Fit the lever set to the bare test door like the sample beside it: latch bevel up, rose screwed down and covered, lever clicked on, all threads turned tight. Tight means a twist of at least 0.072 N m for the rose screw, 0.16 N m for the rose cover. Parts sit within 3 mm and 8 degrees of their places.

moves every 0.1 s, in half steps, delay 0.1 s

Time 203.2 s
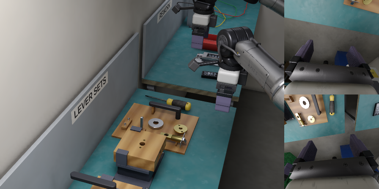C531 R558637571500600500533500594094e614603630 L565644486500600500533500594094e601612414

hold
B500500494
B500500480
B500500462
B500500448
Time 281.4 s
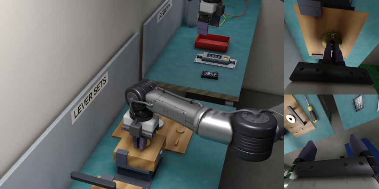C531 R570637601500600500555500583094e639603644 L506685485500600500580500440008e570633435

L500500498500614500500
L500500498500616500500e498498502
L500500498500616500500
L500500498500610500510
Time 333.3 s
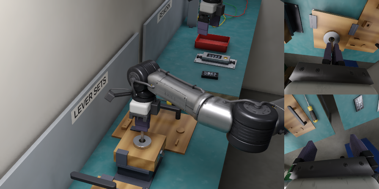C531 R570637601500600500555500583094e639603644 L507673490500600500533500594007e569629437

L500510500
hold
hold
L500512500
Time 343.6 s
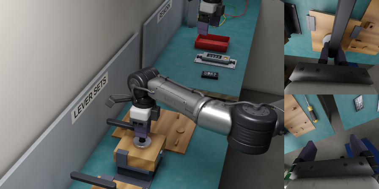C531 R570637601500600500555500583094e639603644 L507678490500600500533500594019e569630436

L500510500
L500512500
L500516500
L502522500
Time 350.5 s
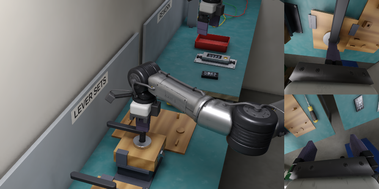C531 R570637601500600500555500583094e639603644 L507673490500600500533500594000e569630436

L506528500
L508532498
L508534498
L510540499
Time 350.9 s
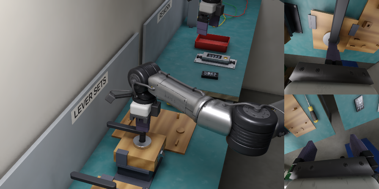C531 R569637601500600500555500583094e639603644 L507674490500600500533500594000e569630436

L510542499
hold
hold
L510532497
L510522497
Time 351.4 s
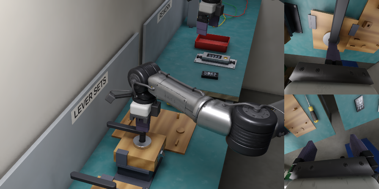C531 R569637601500600500555500583094e639603644 L507674490500600500533500594000e569630436

L510514499
L510504499
L510494499e504488498
L506486500e504488498
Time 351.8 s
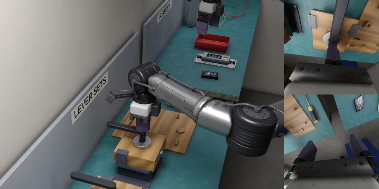C531 R570637601500600500555500583094e639603644 L508674490500600500533500594000e570630436

L498486500
hold
hold
hold
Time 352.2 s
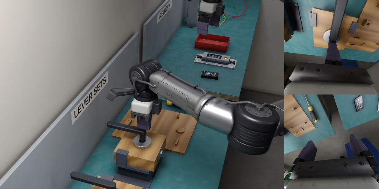C531 R570637601500600500555500583094e639603644 L508671490500600500533500594000e570629436

L502500500
hold
L502492500500500500540
L506478500500500500540
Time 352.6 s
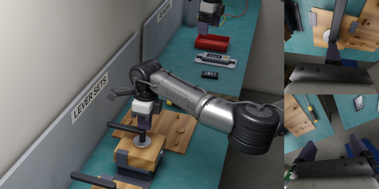C531 R570637601500600500555500583094e639603644 L509671490500600500533500594000e570629436

L520466499500500500540
L542464498500500500540
L560468495500500500540
L566472494500500500540
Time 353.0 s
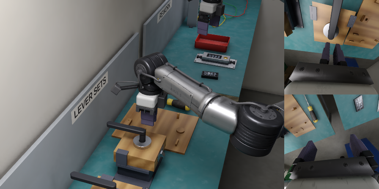C531 R570637601500600500555500583094e639603644 L515664489500600500533500594023e573630431

L556478495500500500540
L540484498500500500540
L524490499500500498535
L512496499
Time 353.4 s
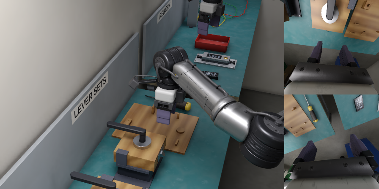C531 R570637601500600500555500583094e639603644 L526660489499600500533500594059e577632427

hold
L500500500
hold
hold
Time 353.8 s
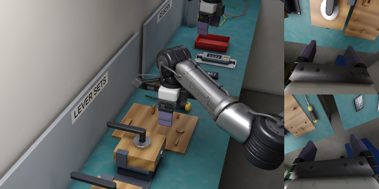C531 R570637601500600500555500583094e639603644 L527660488500600500533500594080e577632427

hold
hold
hold
hold
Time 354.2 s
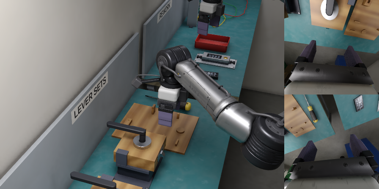C531 R570637601500600500555500583094e639603644 L527660488500600500533500594080e577632427

hold
hold
hold
hold
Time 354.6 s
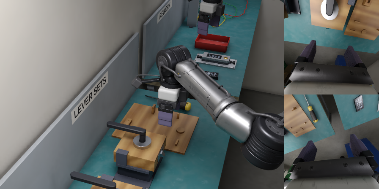C531 R570637601500600500555500583094e639603644 L527660488500600500533500594080e577632427

done
